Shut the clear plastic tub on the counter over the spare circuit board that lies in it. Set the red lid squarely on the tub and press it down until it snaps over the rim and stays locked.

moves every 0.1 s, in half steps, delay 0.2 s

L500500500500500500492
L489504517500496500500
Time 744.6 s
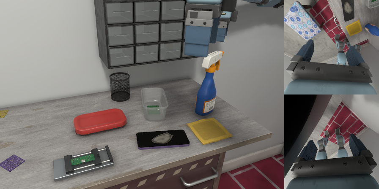C527 R577548471500600500540500592094e659513529 L529527354500600500540500592094e583492271

L473508541500490500500
L459510563500484500500
L449510576500478500500
L445508580500474500500
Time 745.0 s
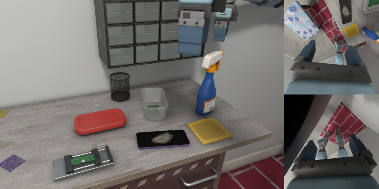C527 R577548471500600500540500592094e659513529 L525528360500600500535500594086e580494276

L448508577500470500500
L449506576499468501500
L451506574500468503500
L451506574501468501500
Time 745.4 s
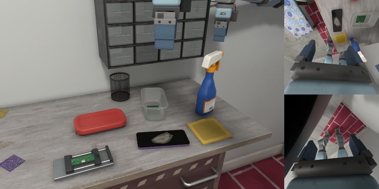C527 R577548471500600500540500592094e659513529 L513530377501600500514500599086e572498295

L451508574501468501500
L451512574499468501500e481484591
L451514574499470501500e484482597
L449520576501472501500e491484604
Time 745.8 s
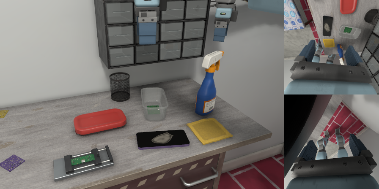C527 R577548471500600500540500592094e659513529 L501531394501600500490500600086e566499316

L449532576501472501500
L456538563500478503500
L468540547500486503500
L481528526500492503500
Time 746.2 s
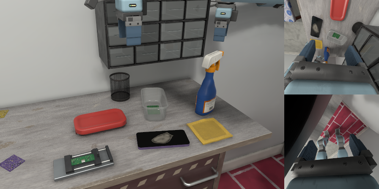C527 R577548471500600500540500592094e659513529 L490537410501600500469500595086e563495339

L492512509
hold
hold
hold
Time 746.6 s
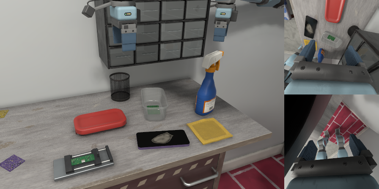C527 R577548471500600500540500592094e659513529 L486542415500600500464500593086e564492352

L500500500
L500502500
R500506500e500508500 L500508500e499504501
R500518500e500518500 L500518500e499516501
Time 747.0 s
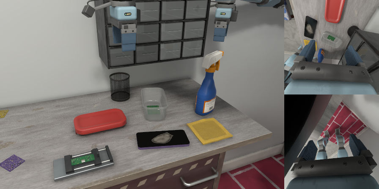C527 R577548471500600500540500592094e659513529 L486542415500600500464500593086e564492352

R500532500e500530500 L500530500e500530500
R500542500e500538500 L500540500e501538501
R500550500e501542499 L500548500e502540504
R500544500e500540500 L500546500e502538504
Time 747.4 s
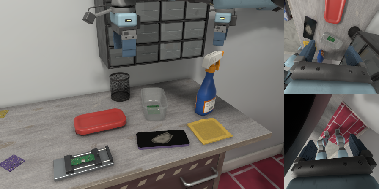C527 R577554471500600500540500592094e659517529 L487547415500600500464500593086e564496352

R500538500e500538500 L500540500e500538503
R500534500e499536501 L500534500e500536500
R500536500e499536501 L500536500e500536500
R500536500e499536501 L500534500e500536500
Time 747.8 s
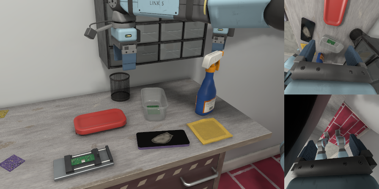C527 R577563471500600500540500592094e659526528 L486557415500600500464500593086e565505352

R500534500e500538500 L500534500e500536500
R500532500e500536500 L500534500e500536500
R500536500e500536500 L500536500e500536500
R500536500e500536500 L500536500e500536500
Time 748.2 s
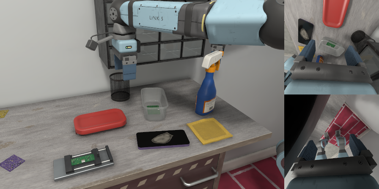C527 R577572471500600500540500592094e659536528 L486566415500600500464500593086e565515352

R500538500e500536500 L500536500e500536500
R500536500e500536500 L500536500e500536500
R500534500e500536500 L500536500e500536500
R500534500e499536501 L500534500e500534500
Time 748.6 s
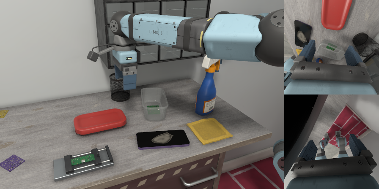C527 R577580471500600500540500592094e659542528 L486573415500600500464500593086e565521352

R500538500e500536500 L500536500e500536500
R500536500e500536500 L500534500e500536500
R500528500e499534501 L500530500e499534499
R500518500e497528503 L500518500e497526497
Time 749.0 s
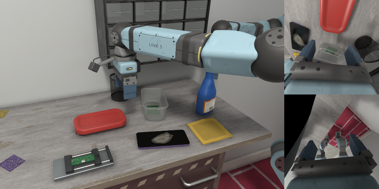C527 R577588471500600500540500592094e659550528 L486581415500600500464500593086e564529352

hold
hold
hold
hold
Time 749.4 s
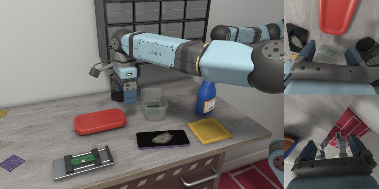C527 R577591471500600500540500592094e659556529 L486584415500600500464500593086e564535352

L500504500
L500508500
L503530500500498497500
L504554501501498496500
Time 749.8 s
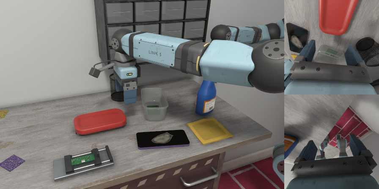C527 R577591471500600500540500592094e659556529 L486584415500600500464500593086e564535352

L504572501503500494500
L504574501503500494500
L501560501
L501542501
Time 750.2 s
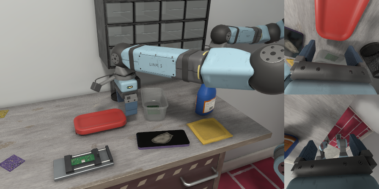C527 R577591471500600500540500592094e659556529 L487597415503600501464500593086e566537356

L501526501
L500516500500500500494
L500508500
hold
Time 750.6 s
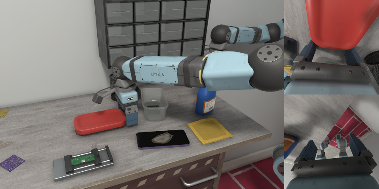C527 R577591471500600500540500592094e659556529 L488605415504600502463500593086e568539362

L500502500499500501494
hold
L500500500500500500494
hold
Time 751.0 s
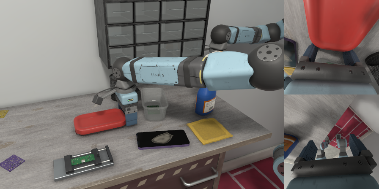C527 R577591471500600500540500592094e659556529 L488606415504600501463500593074e569539363

L500500500500500500494
L500500500
L500500500500500500494
hold
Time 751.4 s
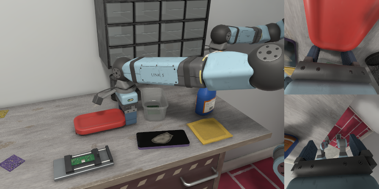C527 R577591471500600500540500592094e659556529 L488606415504600501463500593062e569539363

L500500500500500500494
hold
L500500500500500500494
hold
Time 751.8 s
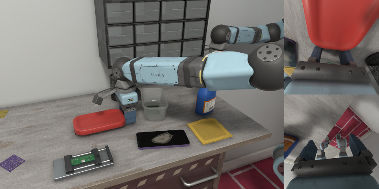C527 R577591471500600500540500592094e659556529 L488606415504600501463500593050e569539362

L500500500500500500494
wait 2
L504464496500504500500
L508430488500512503500
L517422467499530507500e479512393
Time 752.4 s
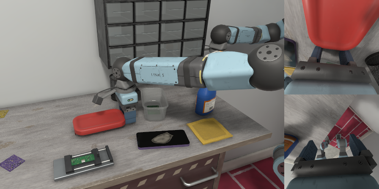C527 R577591471500600500540500592094e659556529 L488605415504600501464500593049e569539362

L529428451499548510500e482512375
L540442442499556513500e492512370
L547454440499560513500
L547464443502562513500
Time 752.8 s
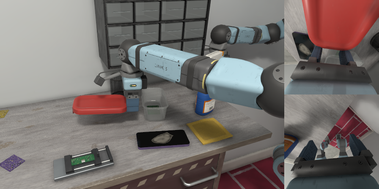C527 R577591471500600500540500592094e659556529 L493589407497600500490499600049e565542340

L545472446503564511500
L539478452505566510500
L535482459505566507500
L531486469502566504500
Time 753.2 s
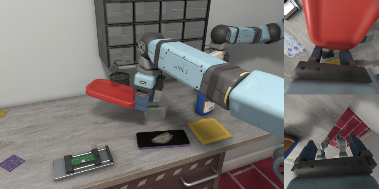C527 R577591471500600500540500592094e659556529 L503582395488599505537499593049e567543315

L527488476501566501500e505484453
L525490488501566501500
L523490499501566501500
L522494518500564500500
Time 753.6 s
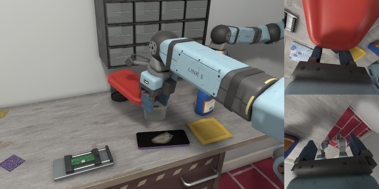C527 R577591471500600500540500592094e659556529 L510579389490599513578500563049e570541301

L525498534500562500500
L527502547500552500500
L527504550500536500500
L518502533501518499500
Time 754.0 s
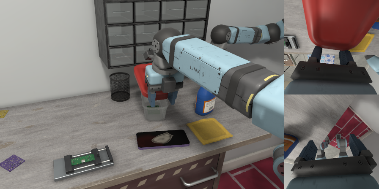C527 R577591471500600500540500592094e659556529 L515578394497598517598500519049e569540301

hold
hold
L499500499500500500500
L500500500
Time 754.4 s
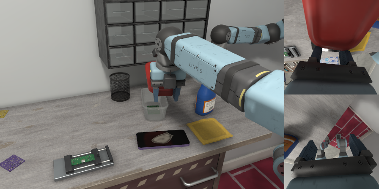C527 R577591471500600500540500592094e659556529 L518578400500598518600499507049e568541305

L500504500
L494530503
L489558506
L479560514
R500500500 L470544518
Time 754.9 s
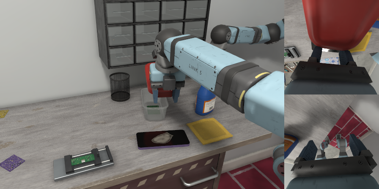C527 R577591471500600500540500592094e659556529 L517581400499598518600499507049e568542306

L479532514e497502524
L493526505
L500520503
L502516504
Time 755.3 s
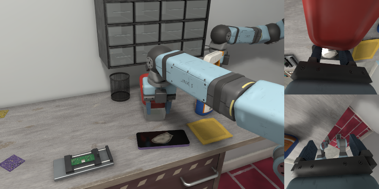C527 R577591471500600500540500592094e659556529 L513592403500598517600499507049e568545312

L500508508
L499502510
L499500510
L499500510497500500500
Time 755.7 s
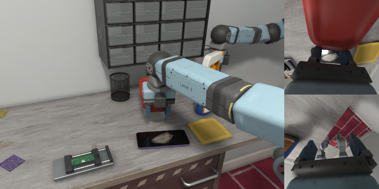C527 R577591471500600500540500592094e659556529 L513595404500598518600499507049e569546313

L500500508492500500500
L502502504486500501500
L500502500482500499500
L500500500482500499500
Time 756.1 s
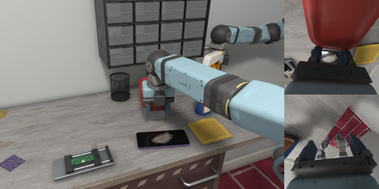C527 R577591471500600500540500592094e659556529 L512595406500599515600499507049e568545316

L500500503483500498500
L499498501484500499500
hold
L500500500497500500500
